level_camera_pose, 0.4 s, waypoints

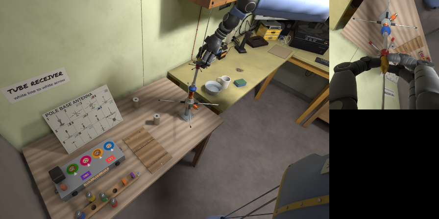R 226 560 872, -41 91 0, 1 1 -100, 10, tips 0 -17 158, 15 16 160, -15 14 159. Base. Camera 1837, 5 74 67, 100 -6 0
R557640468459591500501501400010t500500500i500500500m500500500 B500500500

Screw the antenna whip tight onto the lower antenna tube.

R556640469461591514470501405000t500514490i500483492m500488493
